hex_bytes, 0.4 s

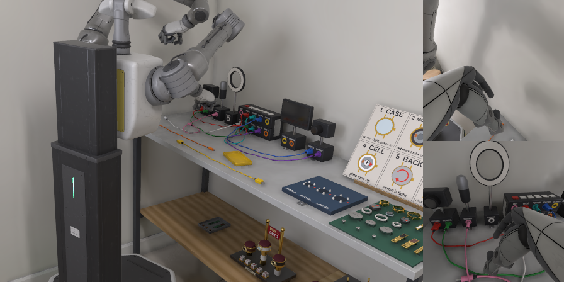R -7 559 2129, -14 84 53, 97 0 26, 17, tips 16 28 122, 18 74 124, 7 47 80, -11 44 71. L -175 259 2136, -12 81 57, 98 0 20, 17, tips 16 -27 122, 17 -73 124, 7 -47 80, -11 -43 71. Base. Camera 655, 2 32 95, 100 -6 0

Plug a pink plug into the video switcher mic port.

7BA7039429D1835557D5C800800800800800800800800800800800800800800800800800800D77800800800800800800800800800800800800800800800
